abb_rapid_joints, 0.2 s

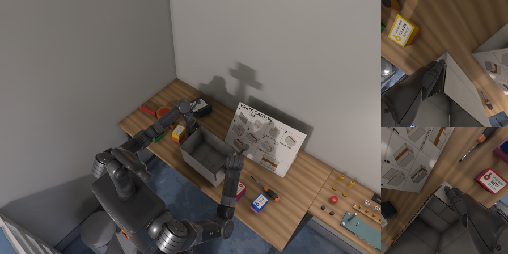R joints 42 13 -24 94 48 -96 121, 539 -37 977, 13 91 -40, 28 -42 -87, 31, tips 56 104 74, 27 145 95, 5 155 100, -18 147 95, -40 125 83. L joints 55 20 -24 70 65 -104 118, 566 121 980, 0 -92 -39, 3 -39 92, 30, tips 56 -104 74, 26 -144 96, 4 -154 101, -18 -145 97, -40 -123 86. Torso joints 329. Base. Camera -134 -522 2273, 42 45 -78, 70 -71 -3
T_ROB_R: MoveAbsJ [42.4,13.1,-23.7,93.5,47.5,-95.9,121.2], vmax, fine, tool0;
T_ROB_R: g_MoveTo 31.0;
T_ROB_R: Set_thumb [55.8,104.0,74.2];
T_ROB_R: Set_index [27.1,144.7,94.9];
T_ROB_R: Set_middle [4.5,155.4,99.6];
T_ROB_R: Set_ring [-17.5,147.0,95.1];
T_ROB_R: Set_little [-39.9,125.1,82.7];
T_ROB_L: MoveAbsJ [54.9,19.7,-24.4,70.1,64.9,-104.5,117.8], vmax, fine, tool0;
T_ROB_L: g_MoveTo 30.2;
T_ROB_L: Set_thumb [55.7,-103.9,74.3];
T_ROB_L: Set_index [26.4,-144.0,95.9];
T_ROB_L: Set_middle [4.1,-154.3,100.9];
T_ROB_L: Set_ring [-18.0,-144.9,97.2];
T_ROB_L: Set_little [-39.5,-122.9,85.6];
Set_torso [329.0];
Set_base [0.0,0.0,0.0];

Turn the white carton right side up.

T_ROB_R: MoveAbsJ [44.4,12.9,-25.1,86.4,51.9,-95.7,121.7], vmax, fine, tool0;
T_ROB_R: g_MoveTo 27.2;
T_ROB_R: Set_thumb [55.8,104.3,74.4];
T_ROB_R: Set_index [26.1,142.7,97.9];
T_ROB_R: Set_middle [5.4,149.4,106.6];
T_ROB_R: Set_ring [-17.5,143.0,100.1];
T_ROB_R: Set_little [-40.8,126.2,78.7];
T_ROB_L: MoveAbsJ [58.5,16.3,-26.0,57.2,66.0,-105.3,114.2], vmax, fine, tool0;
T_ROB_L: g_MoveTo 14.7;
T_ROB_L: Set_thumb [55.9,-104.3,74.6];
T_ROB_L: Set_index [27.6,-139.4,101.1];
T_ROB_L: Set_middle [4.2,-145.9,109.2];
T_ROB_L: Set_ring [-18.7,-141.2,101.6];
T_ROB_L: Set_little [-39.5,-123.0,85.7];
